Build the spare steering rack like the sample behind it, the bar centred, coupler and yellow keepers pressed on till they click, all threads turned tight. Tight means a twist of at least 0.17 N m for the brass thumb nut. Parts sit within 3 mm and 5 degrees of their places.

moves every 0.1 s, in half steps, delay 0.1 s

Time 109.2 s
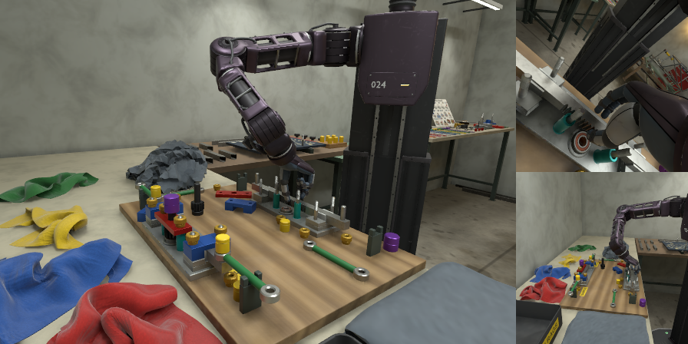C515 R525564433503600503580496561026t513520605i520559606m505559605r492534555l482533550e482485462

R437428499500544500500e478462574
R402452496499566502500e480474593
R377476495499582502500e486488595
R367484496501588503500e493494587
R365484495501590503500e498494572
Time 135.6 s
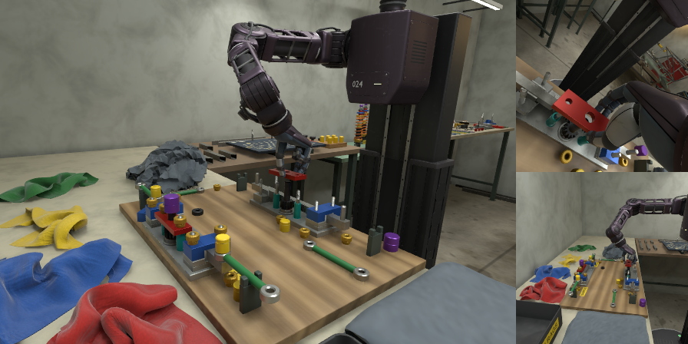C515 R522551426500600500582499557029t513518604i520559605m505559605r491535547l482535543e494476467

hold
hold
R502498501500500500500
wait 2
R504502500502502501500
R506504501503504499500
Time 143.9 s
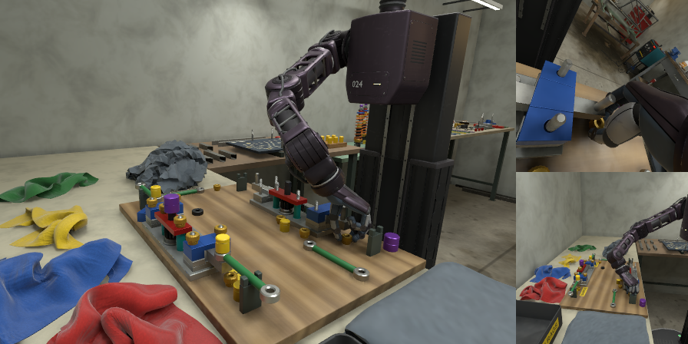C515 R548574397501600500599499510016t512524604i520552605m505553605r492534555l482533550e518507452

R498500496t502514496i499493498l501500498
R487498490m500493497r500500498l501500498
R483492485i499492497r500500498
R483482485r500500498l500500498
R487462490r500500498l500500498
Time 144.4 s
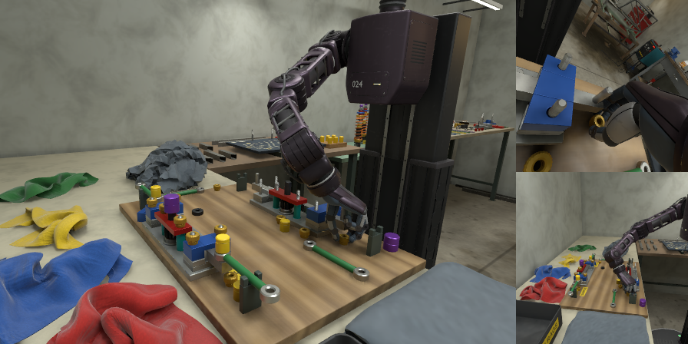C515 R545573394501600500599499510014t513526604i521552605m505553605r492534551l483533547e520506450

R493436496
R496418507i498493498r500500498l500500498
R490414520e443454524
R476434539e435458537
R458466561r500501499l500501499e429464555
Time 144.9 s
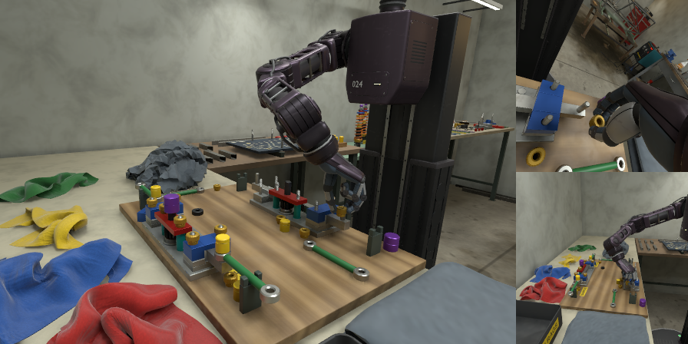C515 R543557396500600500599500510014t513526604i520552605m505553605r492533549l482533544e512499453

R454492568e437478560
R463500557e455488550
R481500535
R492502516r499501499l500501499
hold
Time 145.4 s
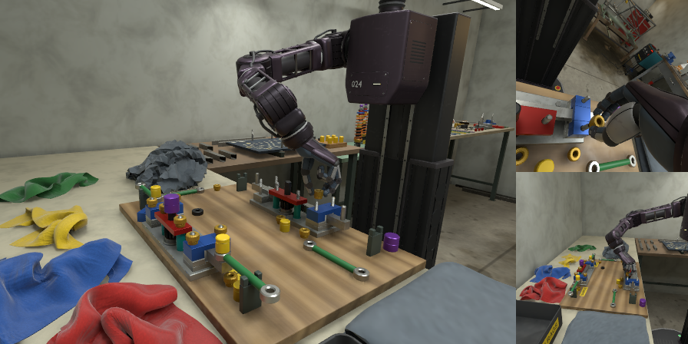C515 R534554408501600500599499510014t513526604i520552605m505553605r492534548l482534544e499494465

hold
hold
R503502499503500499500
R501506498e504498493
R501510498503500499500e505492489
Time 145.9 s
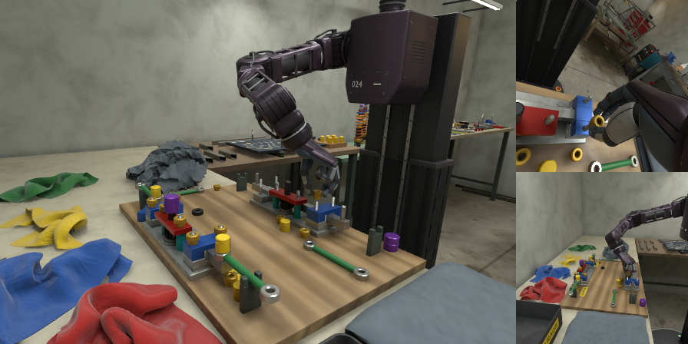C515 R534555408501600501599499510014t513526604i520552605m505553605r491535547l482535543e499494465

R501508498e502492492
R503506499e502496497
R502506501
R502506501
hold
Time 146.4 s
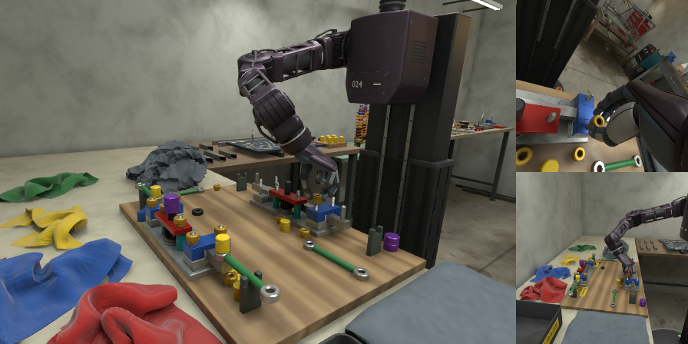C515 R534557408501600502599499510014t513526604i520552605m505553605r491535547l482535543e500493464

R503502499
hold
hold
hold
R502506501
R502512501
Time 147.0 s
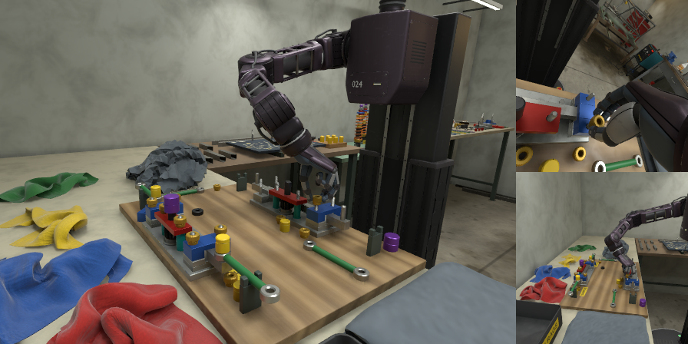C515 R534558408501600502599499510014t513526604i520552605m505553605r491535547l482535543e500494463

R504514500t500513496m499494498r500501499
R504512500500506500500
R503508499500536500500
R503502499500570500500e463492552
R502502501499592502500
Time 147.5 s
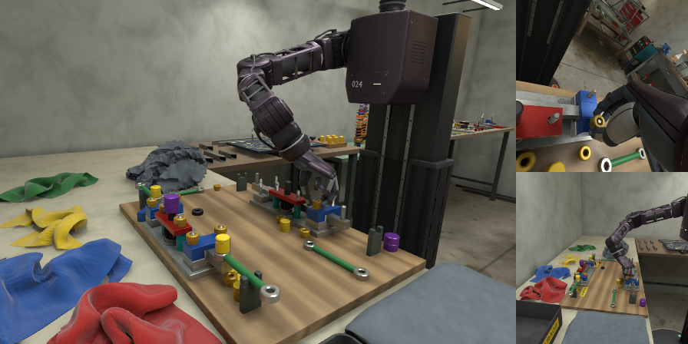C515 R534560408501600502600499495014t513525604i520552605m504552604r491536547l482535543e499495465

R503502499499596502500
R503502499498584499500e470460538
R501502498498572499500
R501502498500564500500
R503502499500560500500e495456497
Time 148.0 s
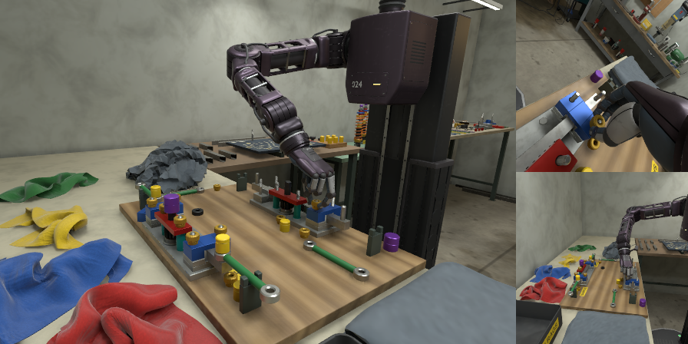C515 R534561408501600500573499432014t512525604i520552605m504552605r491536547l482535543e491487475

R504502500499554497500
R503502499499552497500
R503502499500558500500
R503502499501574503500
R501502498499590502500e520598529
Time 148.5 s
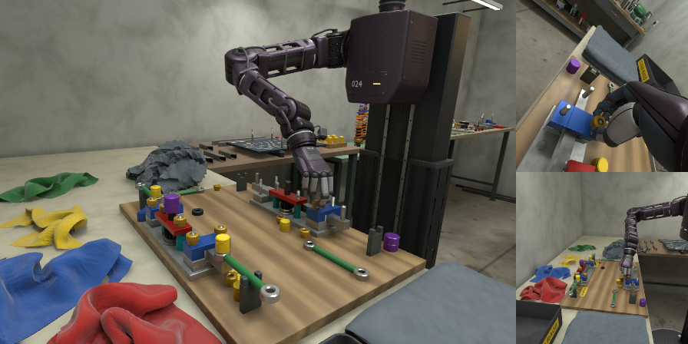C515 R534561409502600500533499406014t511525604i520551605m504553605r491536547l482535543e489489480

R499502497497598501500
R499502497497598501500
R501502498499588502500t504513496e535546470
R504502498500574500500e520488440
R507502497500570500500e514400389
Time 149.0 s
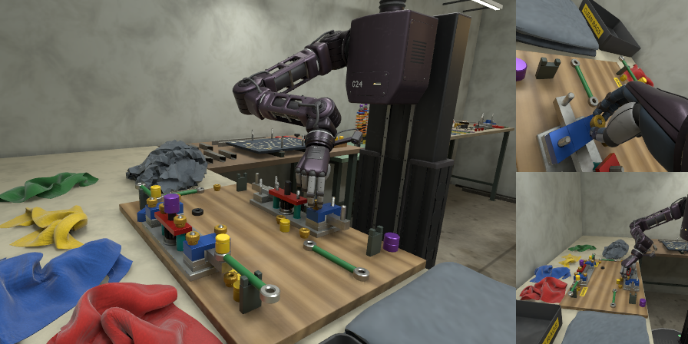C515 R534561408501600498459498409014t511526604i520551605m504553605r491536547l482535543e496508481

R506502499502574501500e534342352
R500502500503580502500e569338350
R497500501502588504500m501491497e593378374
R497500501501590503500
R499500502501566503500e566456442
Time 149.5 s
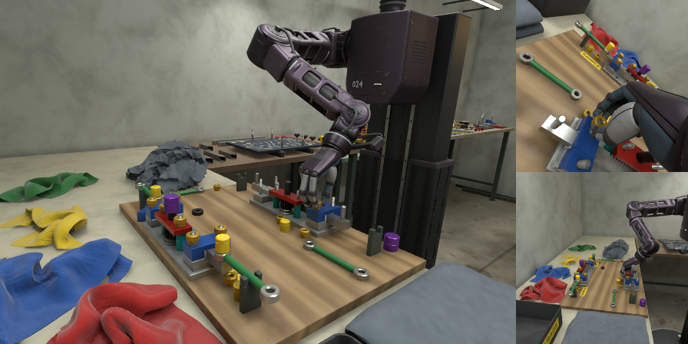C515 R534561408499600498412498453013t513526604i520550605m505554605r491536547l482535543e507479452

R501500503500530500500
R501500503t501510498i499496499m499493498
Rt501511497i499495498m499493497
Rt500512496i499494498m499492497
R502502501502498501500t500507498i499497499m500496498
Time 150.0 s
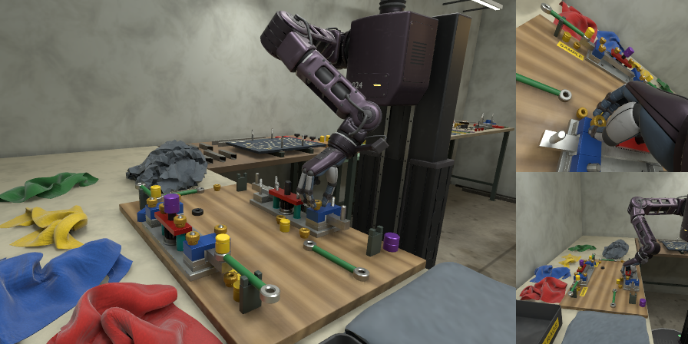C515 R534561408499600498404498473014t514526604i520551605m505553605r491536547l482535543e515474445

R501502503502494501500t500501500i500499500m501500500
R501500503503470499500t500498500i500502500m501502500
R499498502506430494500t500496500i500504500m500504500
R499498502507394493500
R497498501506380494500m500502500
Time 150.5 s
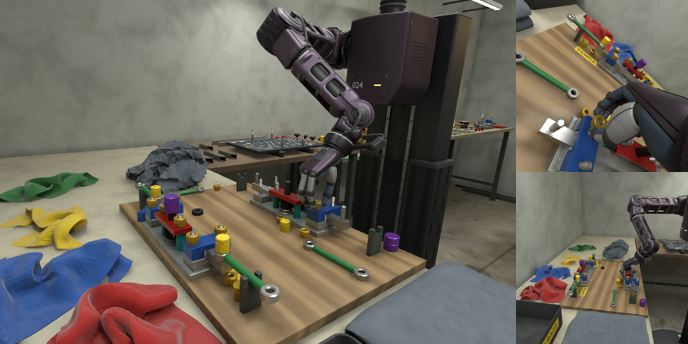C515 R534561408501600501416501445020t514523604i520554605m505556605r491536547l482535543e513472446

R501498498505378496500i500503500r500499502l500499502e416514584
R504498498506378499500t499499500r500499503e424522582
R501498498506376499500r500497504l501498505
R501498498506374499500i500501500r500499505l500500503e503444502
R502496497504394500500l500500502
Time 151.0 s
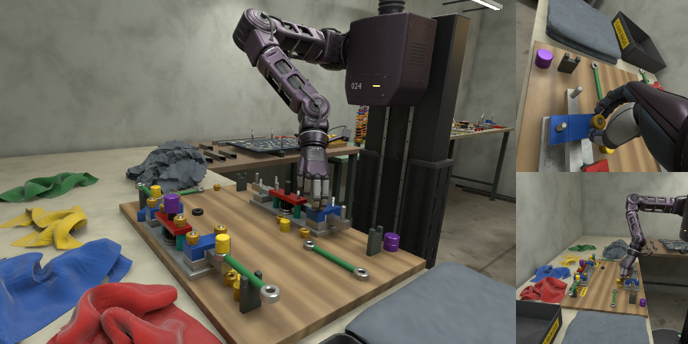C515 R534561408499600507504507400024t513521604i520557605m505558605r491534550l482533546e498470461

R504496498502430501500r500500502l500500501
R503500499502462501500r500500502l500500501
R499500502500478500500
R502498501500480500500r500500502l501500501
R503498499500480500500l501500501
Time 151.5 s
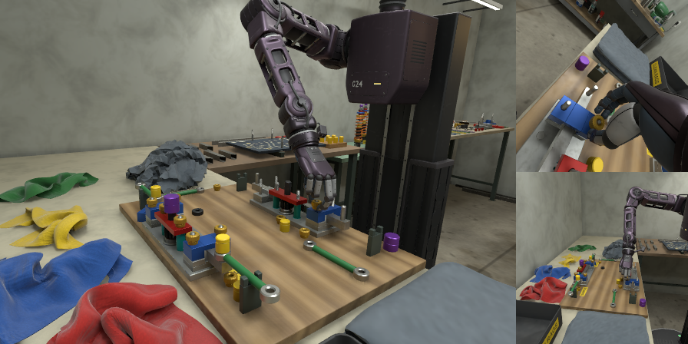C515 R534561408495600508550509414024t513521604i520558605m505558605r491534554l481533548e503461457

R504498498500480500500
R504500498500480500500l500500501
R502500501502480501500e506500494
R502500501502480501500
R502500501503480502500e496508502
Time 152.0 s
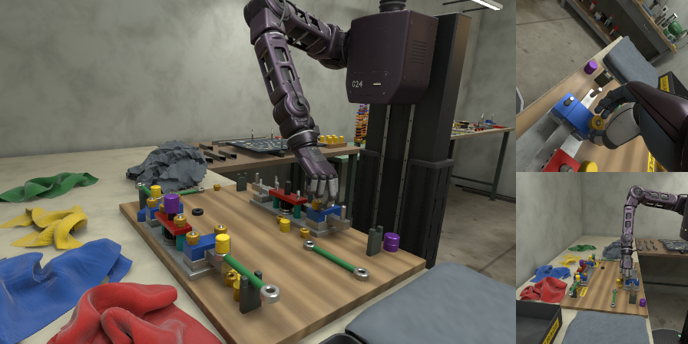C515 R534560408494600507564509424024t513521604i520558605m505558605r491534555l482533549e505460455

R502500501502480501500
R503500502502462501500
R504498500501426503500e487538506
R507498500502394504500e482568510
R502500501500380507500
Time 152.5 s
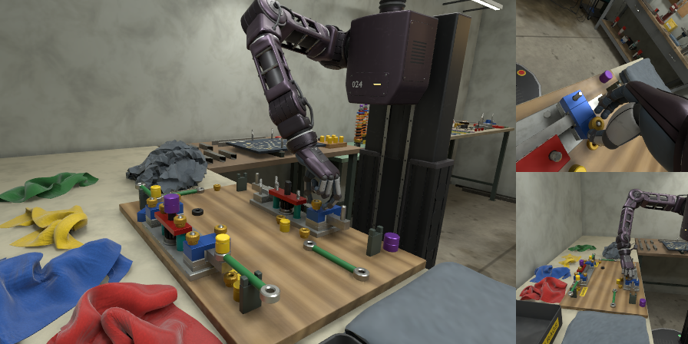C515 R535560408490599505589511455025t513520604i520558605m505558605r491534555l482533549e504464456

R498502503500378507500
R502500504500378507500
R504500505500378507500
R502500504498380508500
R501500506497378505500
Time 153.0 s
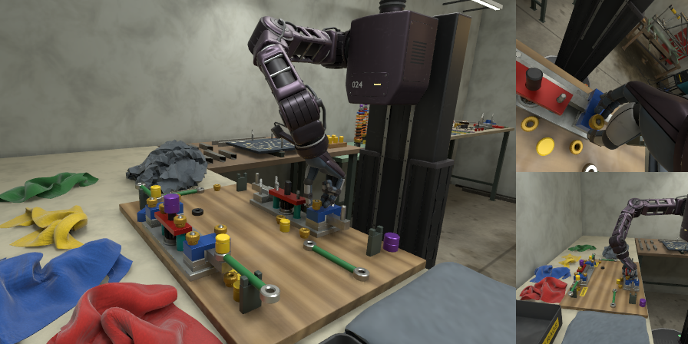C515 R534561408486599491583517553025t513520604i520558605m505558605r491534555l482533549e508476451

R500498504495378504500
R500498504496398502500e501546503
R501500503499444502500
R497502501
hold
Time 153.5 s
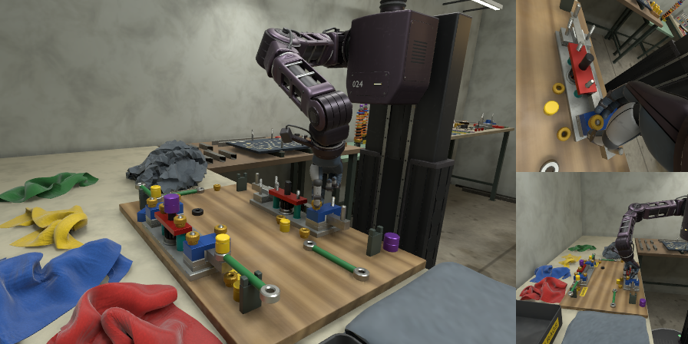C515 R534560409496598480522520595025t513520604i520558605m505558605r491534555l482533549e512482448

hold
R503498499499502502500t500504500i500496500m500496500l501499501
R502498501499506502500
R502500501500512500500t500504500i500496500m500496500
R502500501500522500500t500501500i500496500m500496500
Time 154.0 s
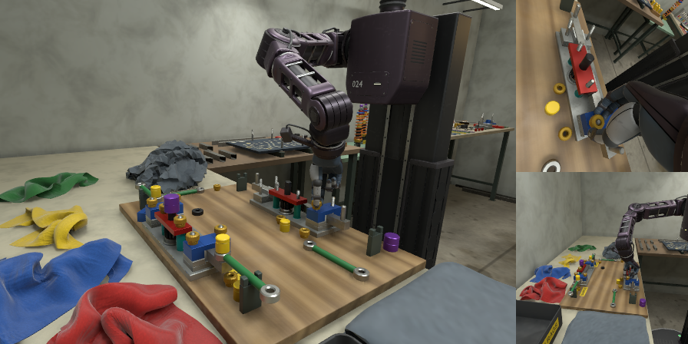C515 R534560408494598480526521594019t513523604i520554605m505554605r491533556l482532550e512482448

R504500500498554499500t500499500i500501500m500498500e478528521
R504500500498586499500t501505499i499498499m500498499l500500499e463548541
R503500499498606499500t501512497i499496498m500497498r500500498l500500498e458556554
R501500498500610500500t502516495i499493498m499495497
R504500498500612500500t502514496m499494498r500500497l501500498
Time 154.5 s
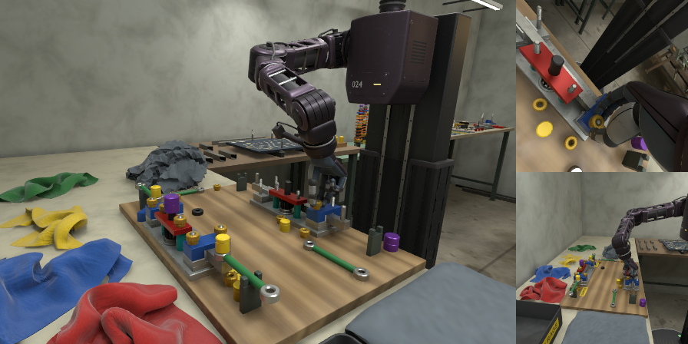C515 R534561408484598486574521564016t512524604i520553605m506553605r492533555l482532549e507489454

R504498498498612499500l501500498e461510549
R504498498498610499500t503513496r500500498
R504500498498612499500r500500498l500500498
R503500499498612499500r500500498l500500498
R503500499498606499500
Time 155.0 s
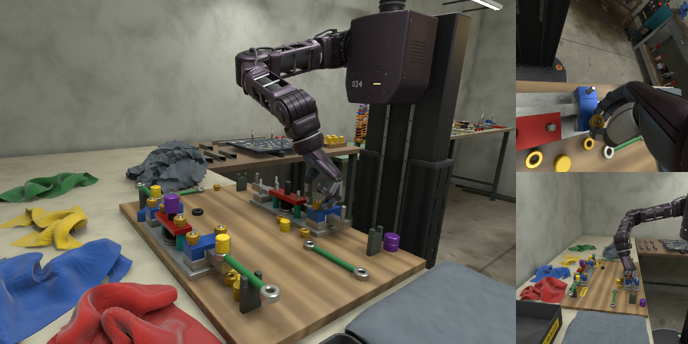C515 R534561408479598504595521477015t512525604i520553605m505552605r492533551l482533546e498491465

R503498499499578497500r500500498l500501498
R503498499501548498500
R504500500500528500500
R504500500500522500500i499494498r500501499l500501499
R513498498500520500500e501528510
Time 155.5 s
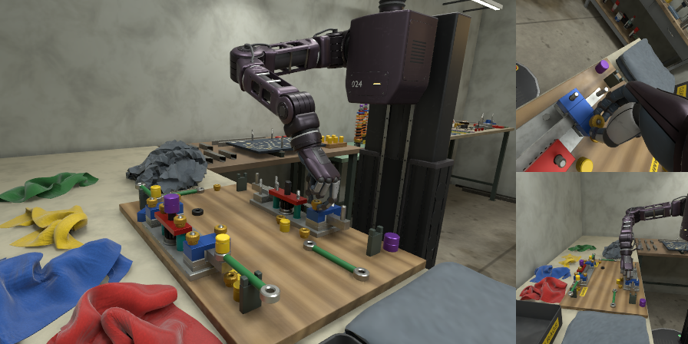C515 R534561408485598513571520432015t511525604i520553605m505552605r492533549l482534544e494488470

R514498497500520500500e513602536
R506498499500522500500e525636551
R500500500499526502500t505517495i500499500r500501499l500501499e537628546
R501500498501524503500e548604529
R500500500502518501500i499497500e542576519
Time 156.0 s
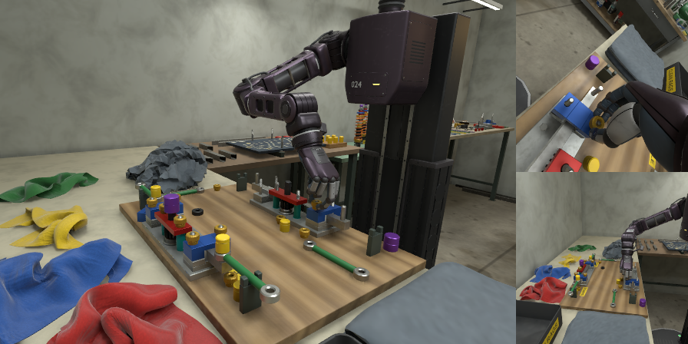C515 R534561408488598515557519420015t512524604i520551604m505551605r492534548l482535543e497509479

R502500501502510501500r500501499
Ri499495499
hold
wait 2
Rt502513496r499501500
R504500500502496501500t501506498i499498499m500498499
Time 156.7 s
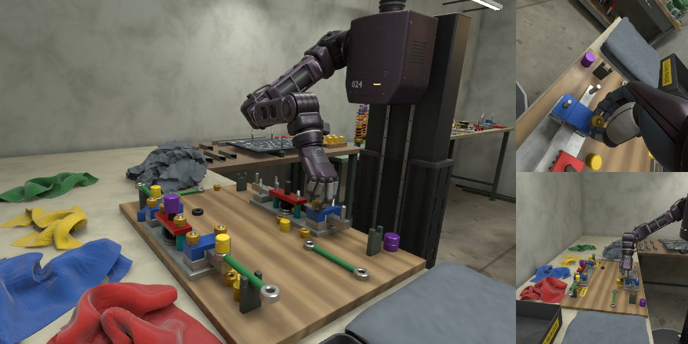C515 R534561408489598516551520417015t513525604i520552605m505552605r492536547l482535542e503518481

R504500500502484501500t500499500i500501500m500501500r500499500
R504500500502450501500t500498500i500503500m500502500r501499500e482462480
R506498501502414501500t500497500i500504500m500504500e470424458
R503496502502394501500e477418446
R502496501502388501500e492420441
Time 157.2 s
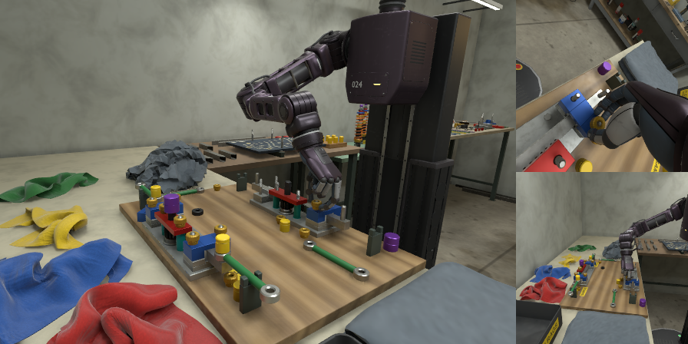C515 R535561408482598512580521444021t513521604i520555605m504555605r492535547l482535542e500511477

R503498502500386500500i500502500m500502500r500500501l500499501e506428436
R501498503500386500500r500498502l501498502e516426432
R502498504500386500500r499499505l500498504e525424429
R501498503500388500500m501501500r499499504e534438434
R501498503500388500500e538474446
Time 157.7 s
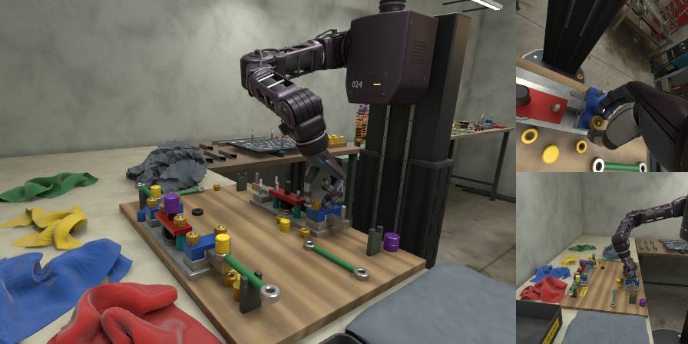C515 R534560408480598492592522533024t513521604i520558605m504557605r492534550l482533545e501493461

R500500504502386501500r500500502l500501503e540480454
R500500504502386501500e541464452
R499498502500394500500r500500502e539448456
R500498500500428500500r500500502
hold
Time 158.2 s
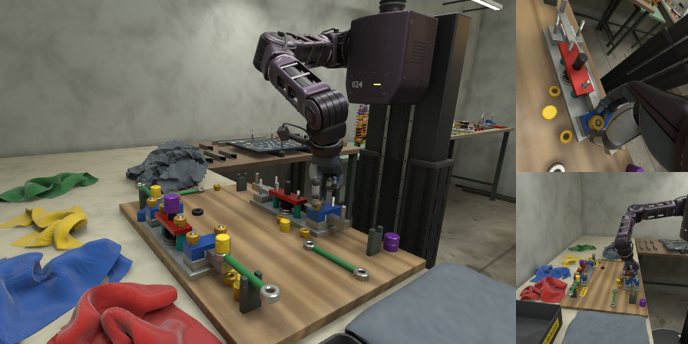C515 R534560409494598480529521593025t513520604i520558605m505558605r492534554l481534549e511483449

Rr500500502l501499501
Rr500500501
R502500501
Rt500504500i500496500m500496500
R502500501500502500500
R502500501500508500500i500496500
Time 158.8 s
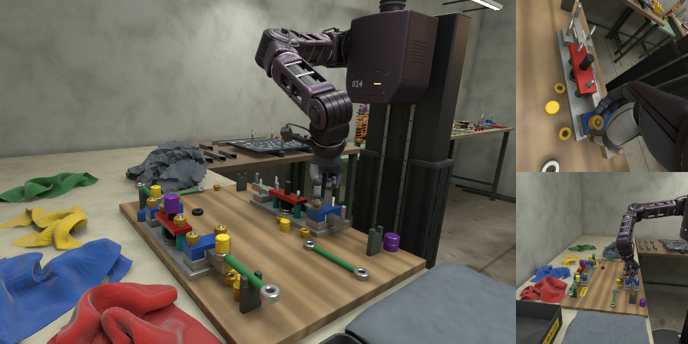C515 R534560409495598479523521595021t513522604i520556605m505556605r492534555l482533550e512482448

R502500501500514500500t500498500i500496500m500496500
R503500499500538500500i500496500e487516513
R504500498500572500500i500501500m500496500e474538531
R504500498500598500500t500504500i500499500m500499500e465548542
R502500497500610500500t501510498i499496498m500497498r500500498l500500499e461548551
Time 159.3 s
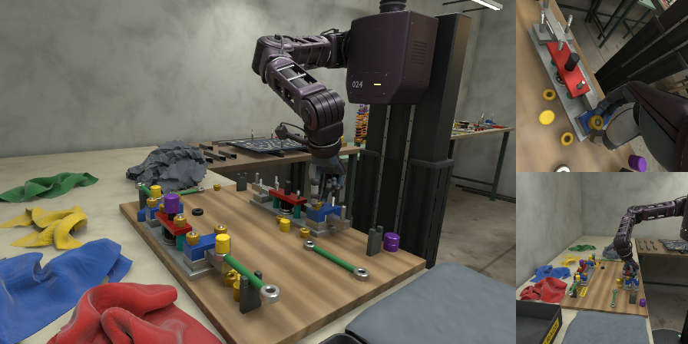C515 R534560409487598484561521576019t513521604i520554605m506553605r492534555l482533550e508488453

R502500497499612502500t501515496i499493498m499495497l500500498
R502500497499612502500t502514496i499493498m499494497r500500497
R502498497500610500500t502512497l501500498
R502498497498612499500t502509498r500500498l501500498
R500498496498612499500t502508499i499495499m500496499r500500498
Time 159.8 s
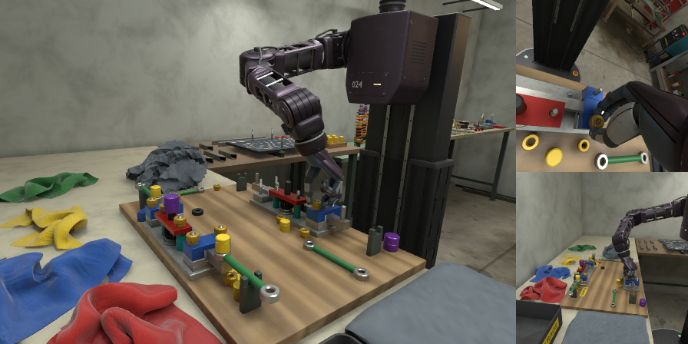C515 R534560408478598499597522505015t512525604i520553605m505552604r492533552l482533547e500491462

R499498497500612500500t502509498m500495499r500500498l500500498
R499500497500594500500t502511497i499493498r500500498l500500498
R501500498500562500500t502512496i498492497m500494497r500500498
R501500498498536499500i498491497m500493497r500501498l500500498
R502500501500524500500t501508497i499494498m500496498
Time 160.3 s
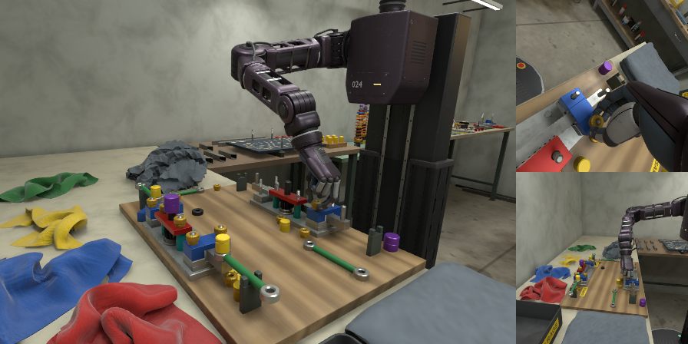C515 R534560408483598514575522437015t512525604i520553605m505552605r492533550l482533545e494487469

R502498501500522500500t501508498m500497499l500501499
R514498497501518498500r500501499e503560523
R507498497500520500500e518634551
R497500501500524500500t503512497i499497499l500501499e530646554
R497500501499526502500t505516496r499501499e539616540
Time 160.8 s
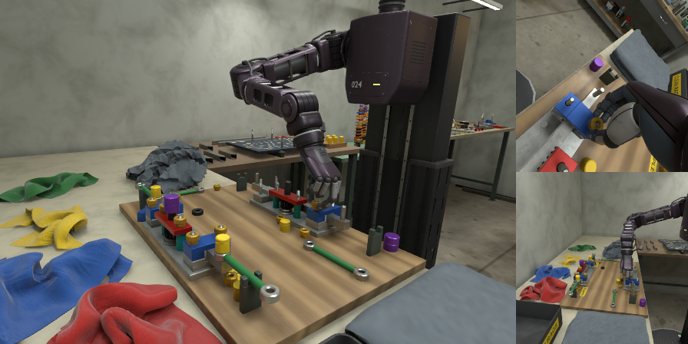C515 R534560408487598516562521425015t511522604i520550604m505551604r492535548l482534543e495498474

R500500500501524503500t504513497i499496499m500496499e547596526
R500502500502518501500t503513496i499494498m500495498e539568517
R500502500t502514496m500494498
Rt502512496m500495498
Rt502513496
